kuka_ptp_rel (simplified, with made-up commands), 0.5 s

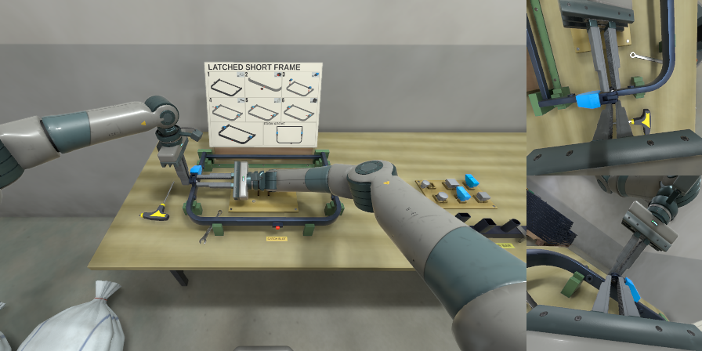R joints 70 6 -114 56 -146 -45 15, 661 220 83, 0 100 0, 89 0 45, 16. L joints 85 42 -94 90 -94 83 -41, 659 270 89, 0 0 -100, -100 0 0, 8. Torso joints 716. Base. Head 0 45. Camera 138 2 638, 70 0 -71, 0 -100 0

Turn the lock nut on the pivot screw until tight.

R: PTP_REL {A1 0.03, A2 -0.01, A3 -0.06, A4 0.02, A5 0.05, A6 0.07, A7 -0.55}
R: GRIP(0.0)
L: GRIP(0.0)
